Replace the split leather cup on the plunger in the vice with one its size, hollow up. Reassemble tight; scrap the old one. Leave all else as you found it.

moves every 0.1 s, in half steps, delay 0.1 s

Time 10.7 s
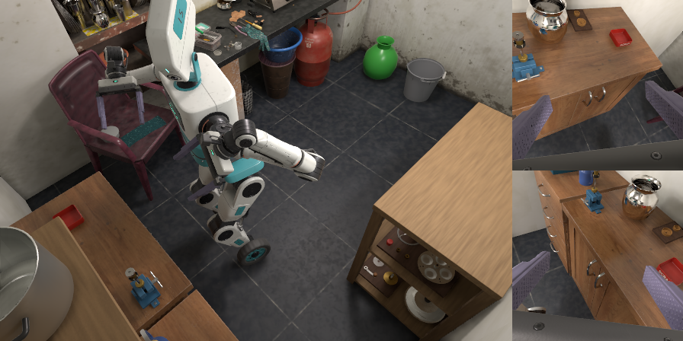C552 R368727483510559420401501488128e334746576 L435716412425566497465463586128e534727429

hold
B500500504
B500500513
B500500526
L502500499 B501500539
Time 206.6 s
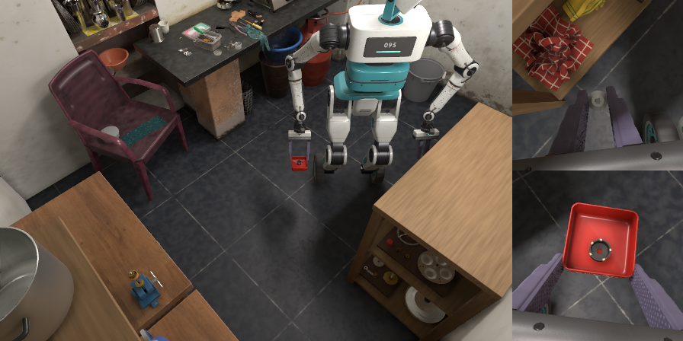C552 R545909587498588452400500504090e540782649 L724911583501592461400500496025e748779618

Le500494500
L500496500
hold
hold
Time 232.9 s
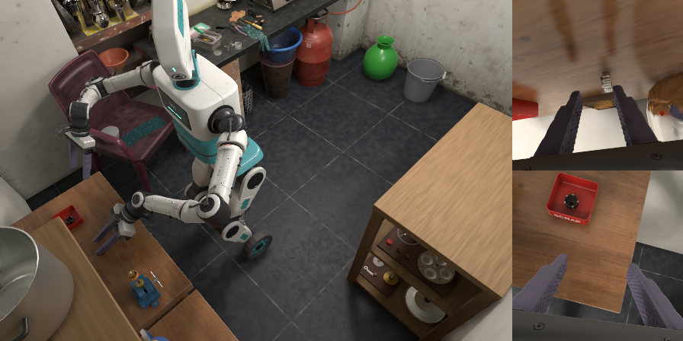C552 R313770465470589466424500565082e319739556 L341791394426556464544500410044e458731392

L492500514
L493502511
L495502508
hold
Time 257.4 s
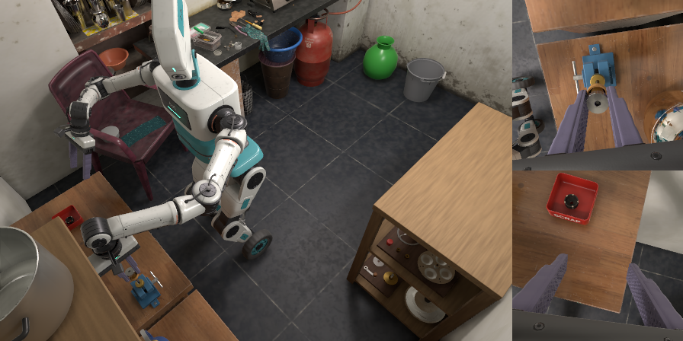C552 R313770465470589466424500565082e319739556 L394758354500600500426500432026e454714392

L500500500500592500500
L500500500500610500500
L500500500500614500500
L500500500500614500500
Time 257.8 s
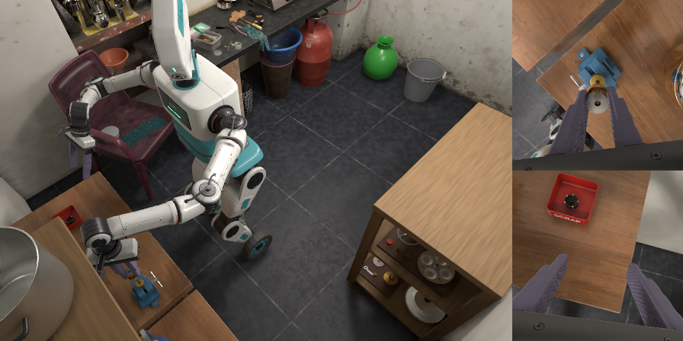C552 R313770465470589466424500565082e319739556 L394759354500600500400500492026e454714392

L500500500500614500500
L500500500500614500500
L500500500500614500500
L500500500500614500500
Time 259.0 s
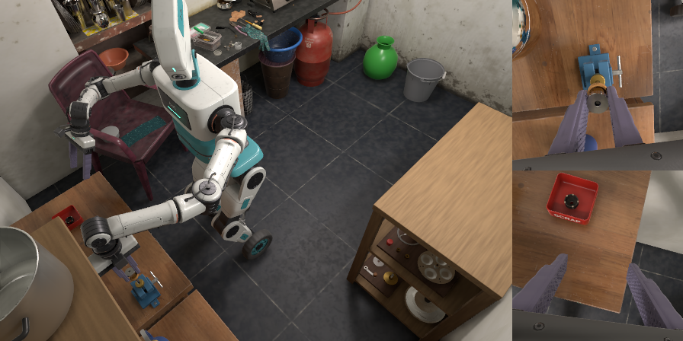C552 R313770465470589466424500565082e319739556 L394759354500600500580500560026e455712392

L500500500500614500500
L500500500502614499500
L500500500502614499500
L500500500500614500500
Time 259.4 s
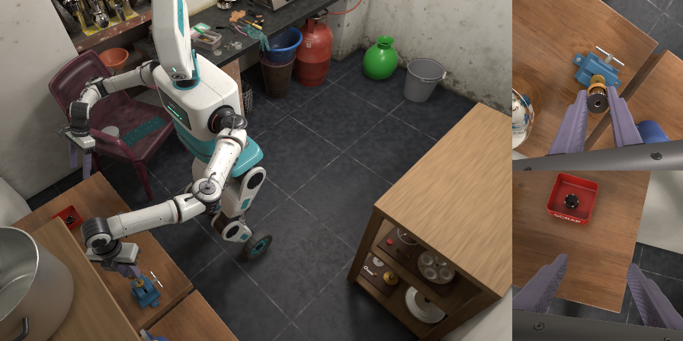C552 R313770465470589466424500565082e319739556 L394759354500600500598500479026e455712392

L500500500500606500500
L500500500500568500500
hold
hold
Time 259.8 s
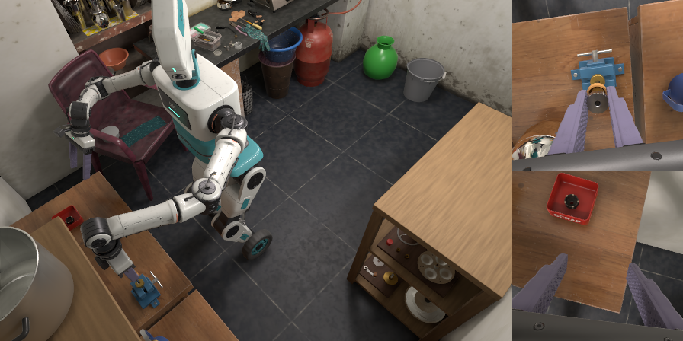C552 R313770465470589466424500565082e319739556 L394759354500600500568500426026e455712392

hold
L500500500500500500510
hold
hold
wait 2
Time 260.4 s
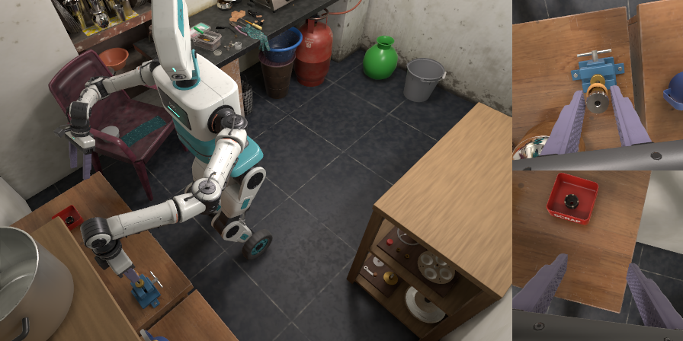C552 R313770465470589466424500565082e319739556 L394759354500600500567500426036e455712392

hold
L500500500500474500500
L500500500500428500500
L500500500500398500500
L500500500500388500500
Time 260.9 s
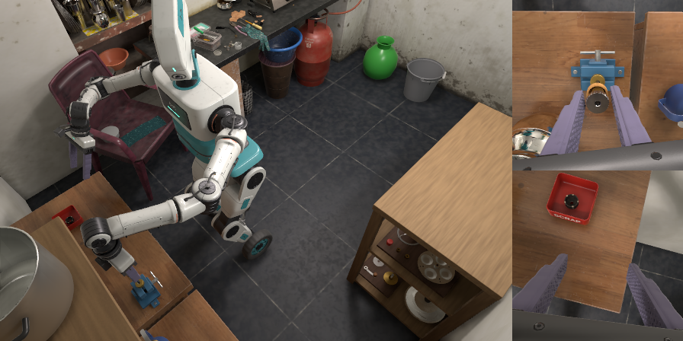C552 R313770465470589466424500565082e319739556 L394759354500600500584500445036e455712392

L500500500500386500500
L500500500500386500500
L500500500500386500500
L500500500500386500500
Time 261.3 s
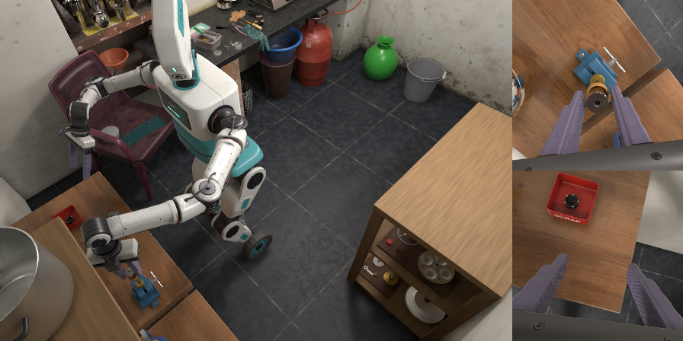C552 R313770465470589466424500565082e319739556 L394759354500600500596500526036e455712392

L500500500500386500500
L500500500500386500500
L500500500500386500500
L500500500500386500500
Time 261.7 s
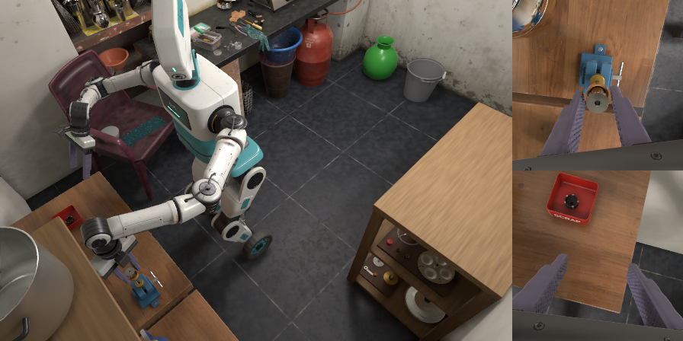C552 R313770465470589466424500565082e319739556 L394759354500600500543500590036e454713392

L500500500500386500500
L500500500500386500500
L500500500500386500500
L500500500500388500500
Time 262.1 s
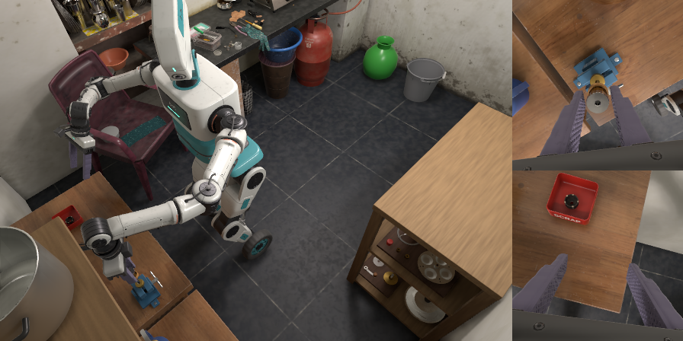C552 R313770465470589466424500565082e319739556 L394759354500600500460500592036e454713392

L500500500499388498500
L500500500499386498500
L500500500500386500500
L500500500500386500500
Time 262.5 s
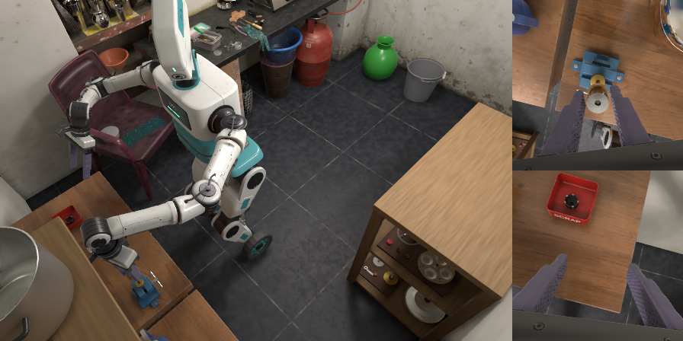C552 R313770465470589466424500565082e319739556 L394759354500600500405500530036e454714392

L500500500500386500500
L500500500500386500500
L500498500500412500464
L500500500500458500500
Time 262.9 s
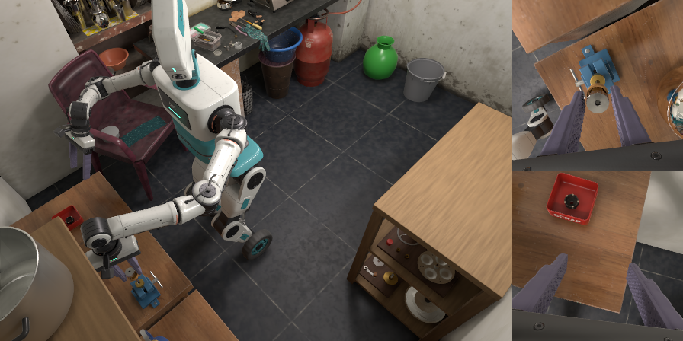C552 R313770465470589466424500565082e319739556 L394759354500600500415500448036e454715392

L500500500500488500500
hold
hold
hold
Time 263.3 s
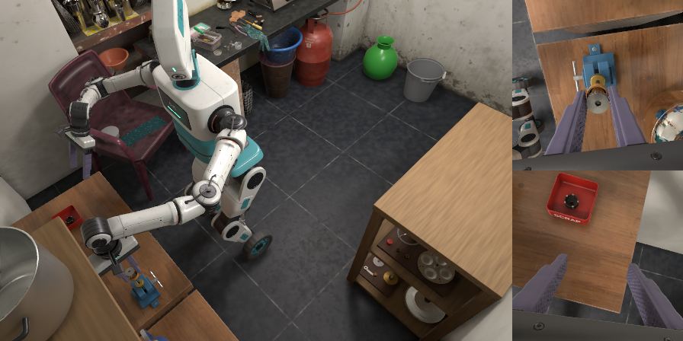C552 R313770465470589466424500565082e319739556 L394759354500600500427500432026e454715392

L500500500500526500500
L500500500500572500500
L500500500500604500500
L500500500500612500500
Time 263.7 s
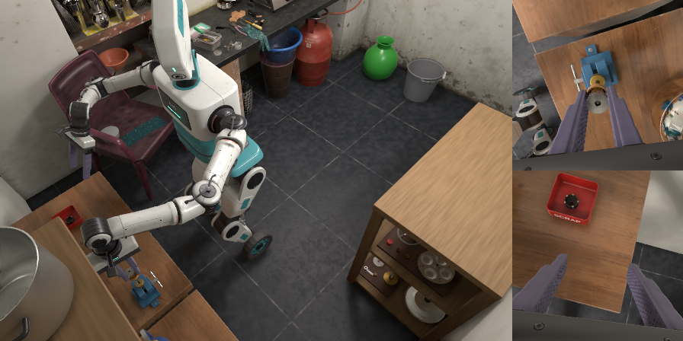C552 R313770465470589466424500565082e319739556 L394759354500600500412500452026e454714392

L500500500500614500500
L500500500500614500500
L500500500500614500500
L500500500500614500500
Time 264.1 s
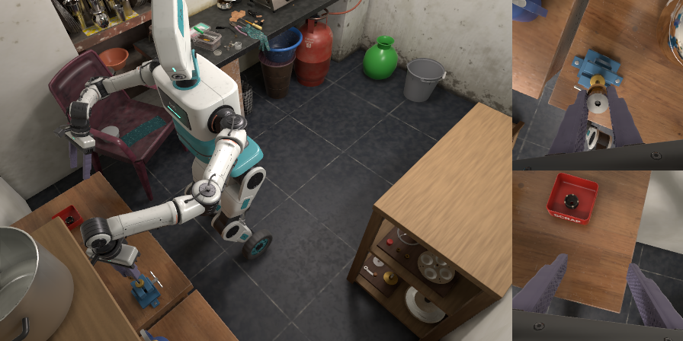C552 R313770465470589466424500565082e319739556 L394759354500600500406500535026e454714392

L500500500500614500500
L500500500500614500500
L502500499500614500500
L502500499500614500500
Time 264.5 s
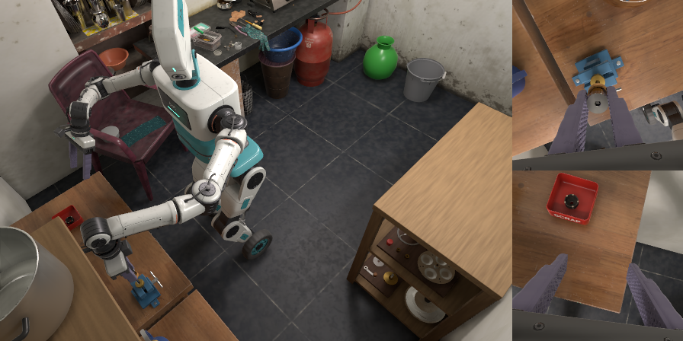C552 R313770465470589466424500565082e319739556 L393759354500600500465500594026e454713392

L502500499500614500500
L502500499500614500500
L502500499500614500500
L502500499500614500500
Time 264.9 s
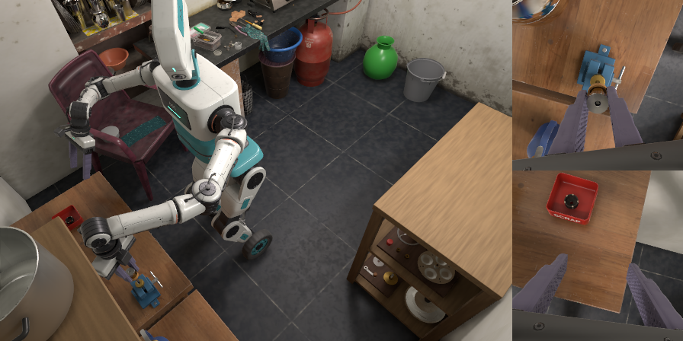C552 R313770465470589466424500565082e319739556 L393759354500600500548500588026e454713392

L502500499500614500500
L502500499500614500500
L502500499500614500500
L502500499500614500500
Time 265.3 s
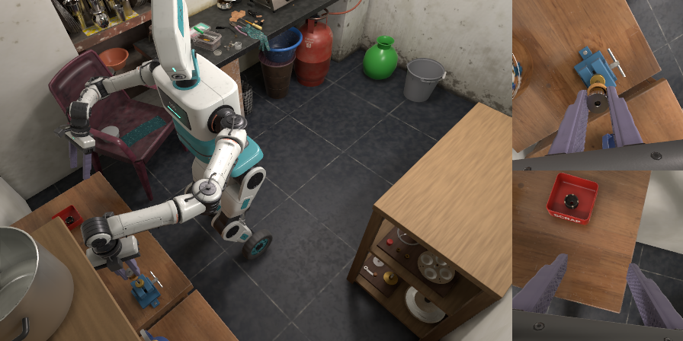C552 R313770465470589466424500565082e319739556 L394759354500600500598500521026e455713392

L502500499500614500500
L500500500500614500500
L500500500500588500500
L500500500502544499500
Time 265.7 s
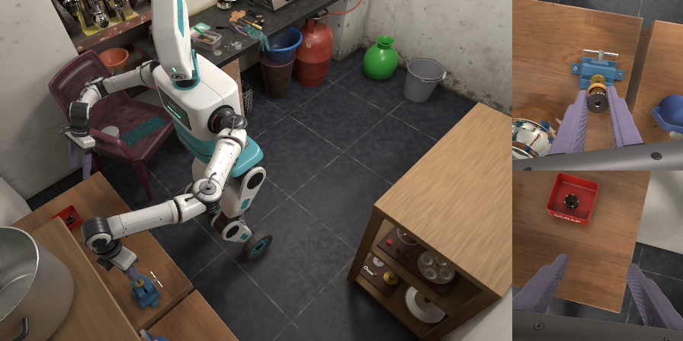C552 R313770465470589466424500565082e319739556 L394759354500600500580500440026e455712392

hold
hold
hold
L499500498500500500510
hold
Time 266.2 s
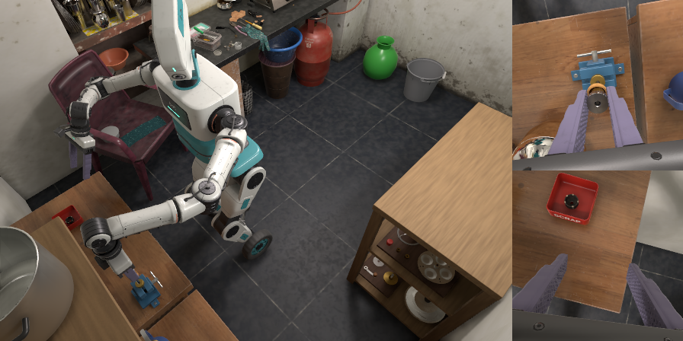C552 R313770465470589466424500565082e319739556 L394759354500600500567500426026e454712392

hold
L500500500
L501500502500474500500
L501500502500430500500
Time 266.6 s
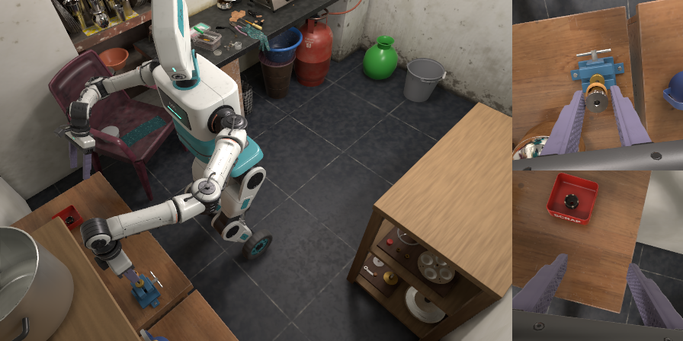C552 R313770465470589466424500565082e319739556 L394759354500600500567500426036e454712392

L500500500500400500500
L500500500500392500500
L500500500500390500500
L500500500500390500500
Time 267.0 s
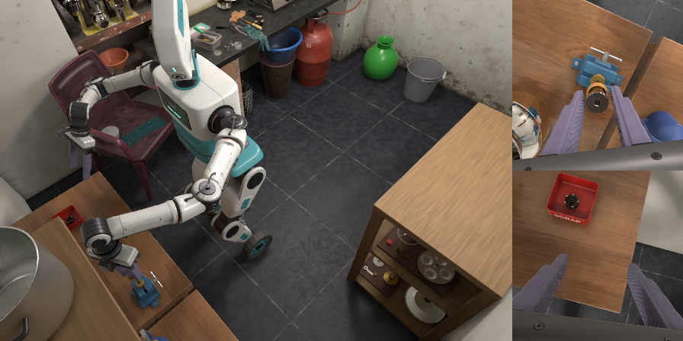C552 R313770465470589466424500565082e319739556 L394759354500600500598500481036e454712392

L500500500500390500500
L500500500500390500500
L500500500500390500500
L500500500500390500500
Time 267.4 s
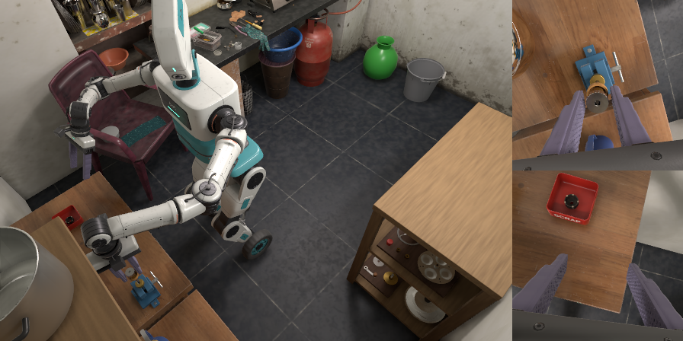C552 R313770465470589466424500565082e319739556 L394759354500600500580500560036e454713392

L500500500500388500500
L500500500500388500500
L500500500500390500500
L500500500500390500500
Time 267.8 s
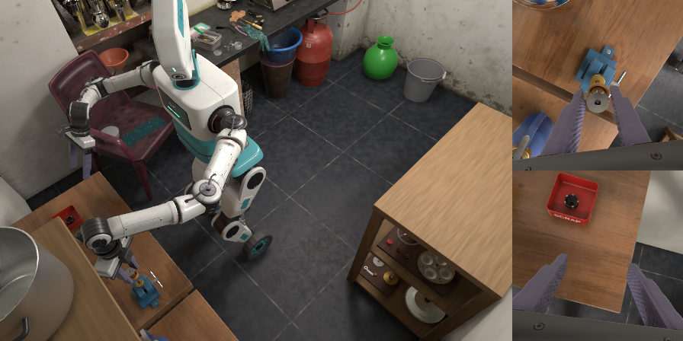C552 R313770465470589466424500565082e319739556 L394759354500600500509500600036e454713392

L500500500500390500500
L500500500500390500500
L500500500500390500500
L500500500500390500500
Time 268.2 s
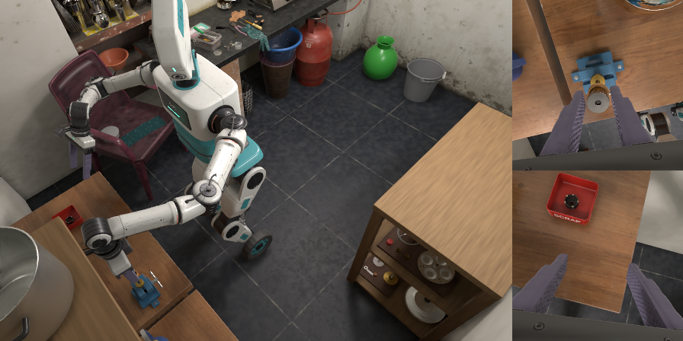C552 R313770465470589466424500565082e319739556 L394759354500600500433500574036e454714392

L500500500502390499500
L500500500502390499500
L500500500499390498500
L500498500499390498500
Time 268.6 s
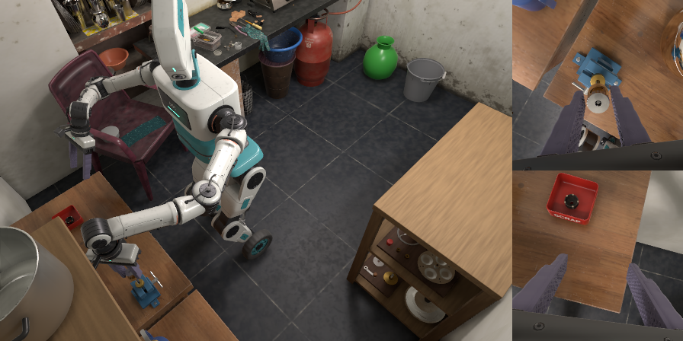C552 R313770465470589466424500565082e319739556 L394759354500600501400500501036e454714392

L498498501500390500500
L500500500500390500500
L500500500500390500500
L500500500500388500500
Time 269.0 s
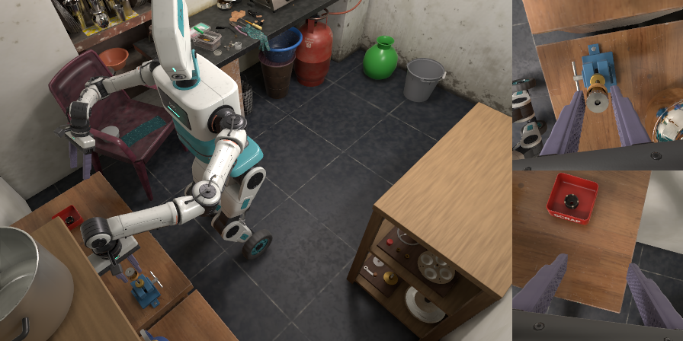C552 R313770465470589466424500565082e319739556 L394758354500600500432500427036e453715392

L500500500500414500464e499494498
L500500500500458500500
hold
hold
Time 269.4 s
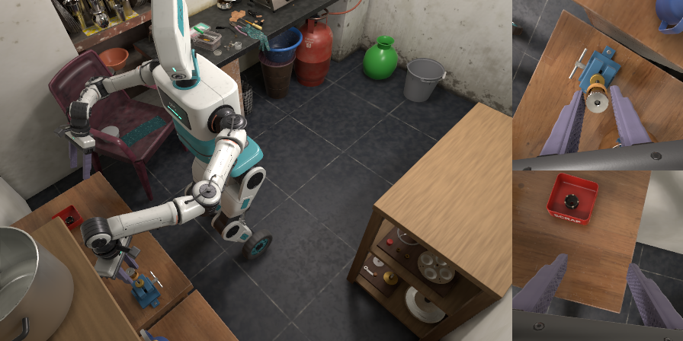C552 R313770465470589466424500565082e319739556 L394758354500600500486500401036e454715392

hold
hold
L500500500500526500500
L500500500500568500500
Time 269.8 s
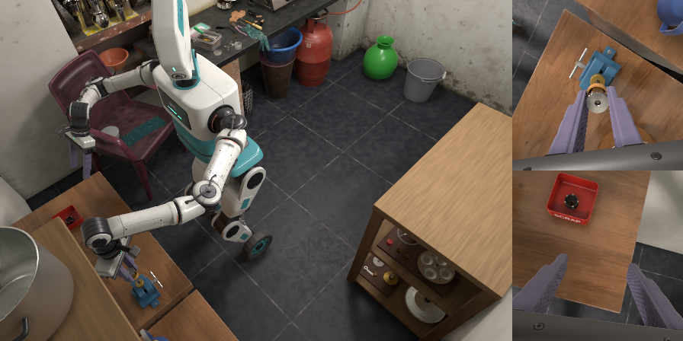C552 R313770465470589466424500565082e319739556 L394758354500600500486500401026e454715392

L500502500500598500500
L500502500500608500500
L500502500500610500500
L500500500500610500500
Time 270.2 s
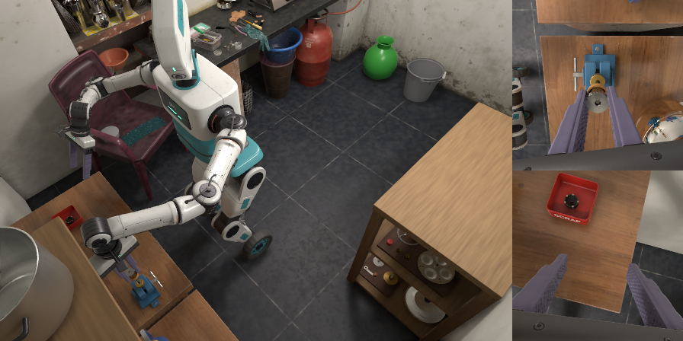C552 R313770465470589466424500565082e319739556 L394758354500600500429500429026e454714392

L500500500500608500500
L500502500500608500500
L500502500500610500500
L500502500500610500500
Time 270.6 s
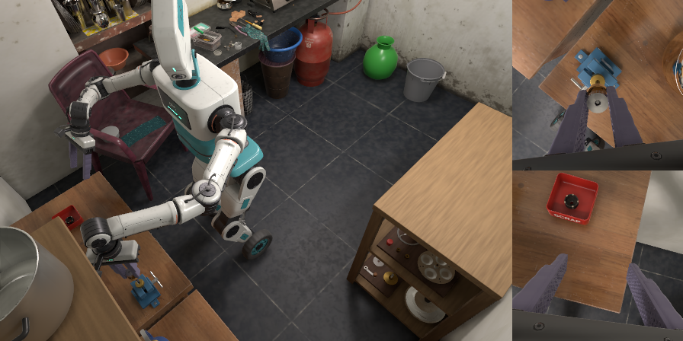C552 R313770465470589466424500565082e319739556 L394758354500600500400500503026e454714392

L500502500500610500500
L500502500500608500500
L500500500500608500500
L500502500500610500500
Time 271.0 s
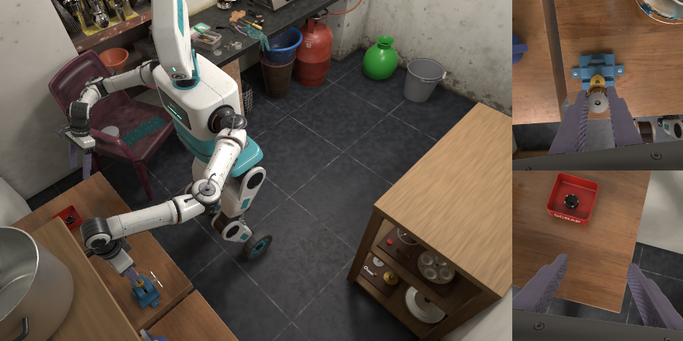C552 R313770465470589466424500565082e319739556 L394758354500600500434500575026e454713392

L500502500500610500500
L502502499500608500500
L502502499500608500500
L502502499500610500500
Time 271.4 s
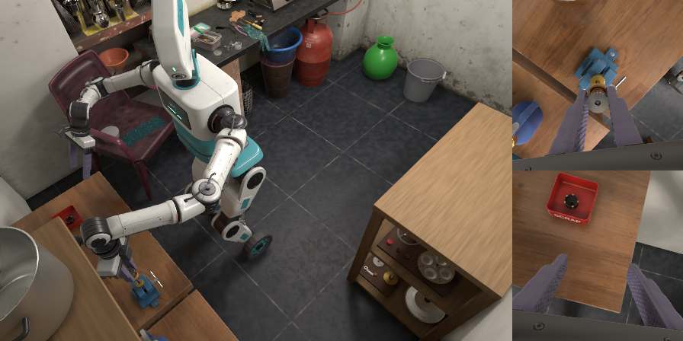C552 R313770465470589466424500565082e319739556 L393759354500600500510500599026e454713392

L502502499500610500500
L502502499500610500500
L502502499500608500500
L502502499502608499500
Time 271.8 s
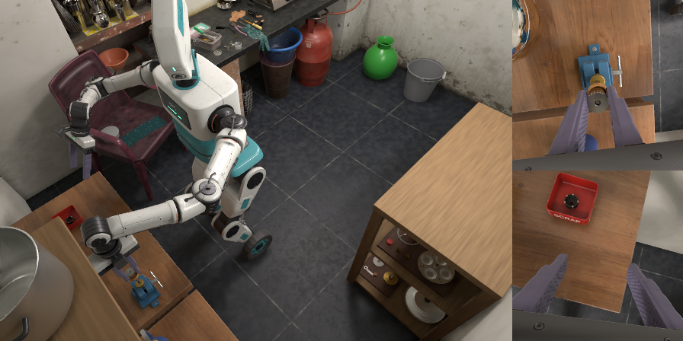C552 R313770465470589466424500565082e319739556 L394759354500600500580500560026e455712392

L502502499502596499500
L502502499500574500500
L502500499500548500500
hold
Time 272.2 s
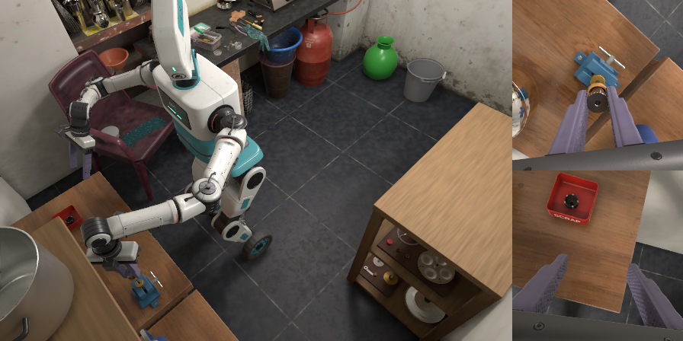C552 R313770465470589466424500565082e319739556 L394759354500600500600500494026e455712392

L500500500500506500500
hold
hold
L500500500500526500500
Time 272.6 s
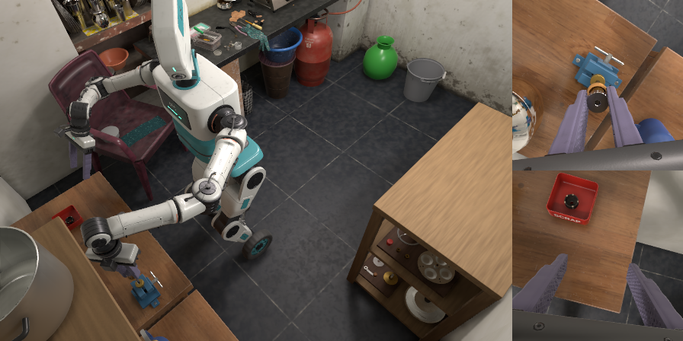C552 R313770465470589466424500565082e319739556 L394759354500600500599500486026e455712392

L502502499500552500500
L500502500500562500500
L500500500500562500500
L500500500500558500500
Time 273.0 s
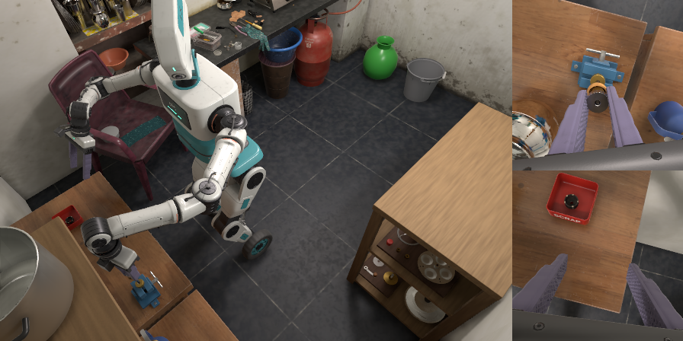C552 R313770465470589466424500565082e319739556 L394759354500600500588500452026e455712392

L500500500500552500500
L500500500500534500500
hold
hold
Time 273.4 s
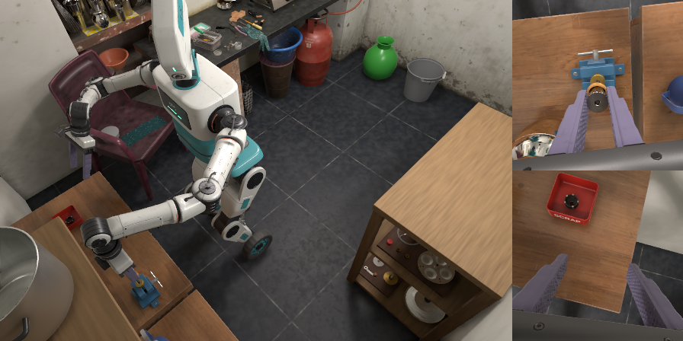C552 R313770465470589466424500565082e319739556 L394759354500600500570500429026e455712392

L500500500500502500518
hold
hold
hold
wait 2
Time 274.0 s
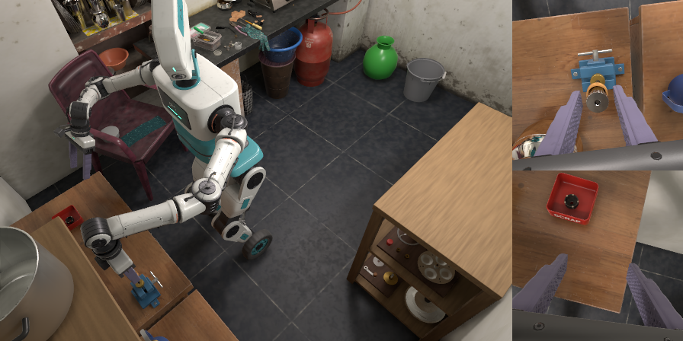C552 R313770465470589466424500565082e319739556 L394759354500600500570500428044e455712392

hold
L500496500498494504500
L500490500492484507500
L501486502488478512500
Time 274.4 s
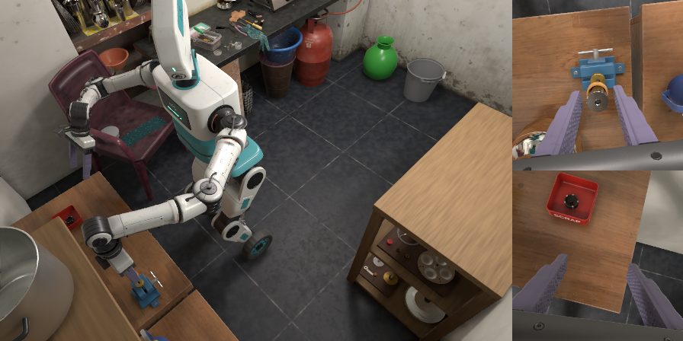C552 R313770465470589466424500565082e319739556 L393758354498600499572500431044e456712392

L500482500485474514500
L502480499485472514500
L502480499486470515506
L510480501490464518500
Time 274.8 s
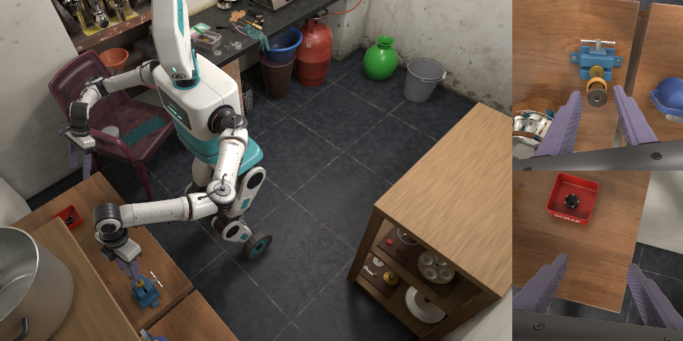C552 R313770465470589466424500565082e319739556 L394754354490599486584501446044e465713391

L521478504494456517516
L532478507498448520500
L537478508502444522510
L542478508504442523500
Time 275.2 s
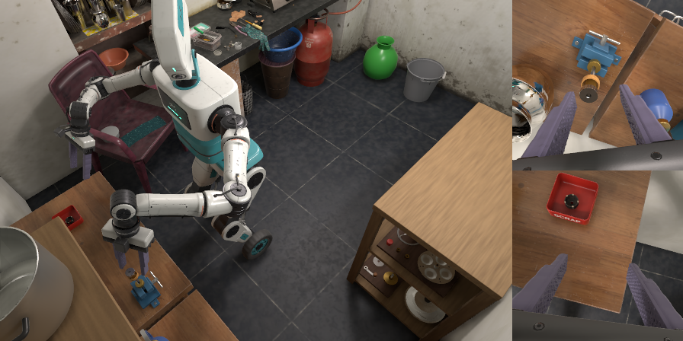C552 R313770465470589466424500565082e319739556 L399749355482596476597513478069e476714390

L545478508504440523500
L545478508504440523500
L544480507504442523500
L538482505502450520500
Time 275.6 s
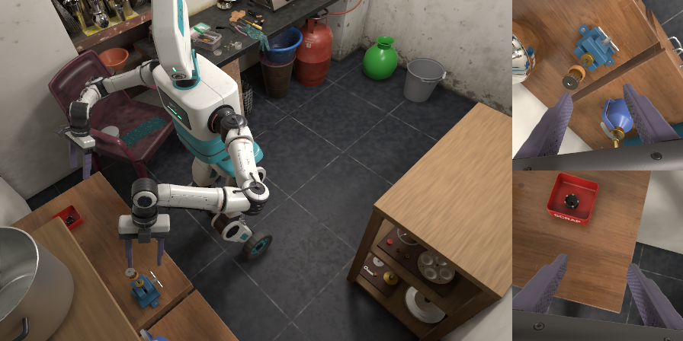C552 R313770465470589466424500565082e319739556 L408744356477593470593530522070e488715392

L530486503502460515500
L515492502502476508500
L505498501502492503500
hold
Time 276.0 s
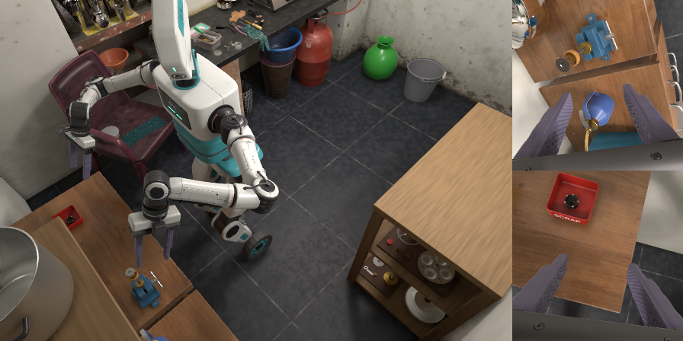C552 R313770465470589466424500565082e319739556 L414742357476591465581538544070e495715394

hold
hold
hold
hold
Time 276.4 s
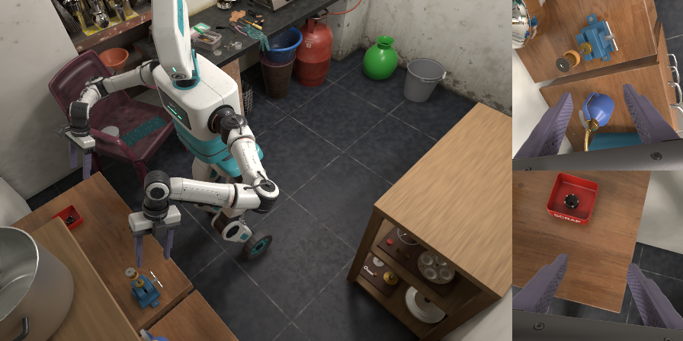C552 R313770465470589466424500565082e319739556 L414742357476591465581538544070e495716394

hold
hold
hold
hold
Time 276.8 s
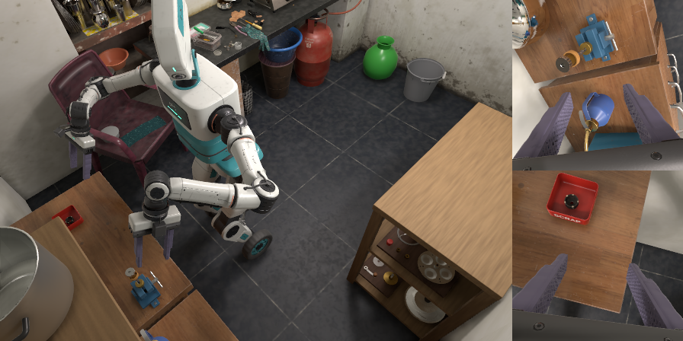C552 R313770465470589466424500565082e319739556 L414742357476591465581538544070e495716394

done
